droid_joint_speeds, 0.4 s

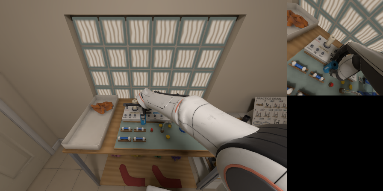R joints -33 1 117 -36 36 33, 542 278 140, -1 0 -100, 98 18 -1, 34, tips 21 39 177, 34 95 178, 8 93 178, -14 59 81, -31 59 73. Torso joints 494. Base. Camera 27 174 697, 80 16 -58, 19 -98 0

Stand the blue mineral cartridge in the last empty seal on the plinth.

[0.31, 0.11, -0.46, 0.39, 0.27, -0.77, 0.87, 0.000, 0.011, -0.003, 0.000, -0.003, 0.001, 0.000, -0.005, -0.001, 0.001, 0.004, -0.002, 0.000, 0.000, 0.000, 0.000, 0.000, 0.000, 0.000]
